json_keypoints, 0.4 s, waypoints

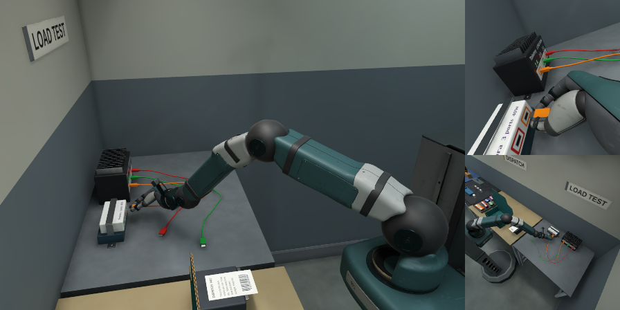R 536 -645 54, 86 -22 -46, -31 -95 -11, 5, tips 13 33 124, 16 61 126, 6 44 68. Base. Camera 580 384 705, -32 -84 -43, -93 36 0
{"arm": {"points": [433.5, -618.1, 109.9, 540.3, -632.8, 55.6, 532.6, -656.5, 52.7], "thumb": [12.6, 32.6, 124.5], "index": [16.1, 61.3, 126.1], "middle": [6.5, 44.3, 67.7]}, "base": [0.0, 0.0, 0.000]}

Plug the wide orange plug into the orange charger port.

{"arm": {"points": [426.8, -605.5, 106.7, 530.6, -621.8, 48.0, 524.8, -640.9, 46.4], "thumb": [13.6, 39.6, 123.5], "index": [16.7, 54.9, 123.8], "middle": [6.2, 44.3, 67.1]}, "base": [0.1, 0.0, 0.001]}
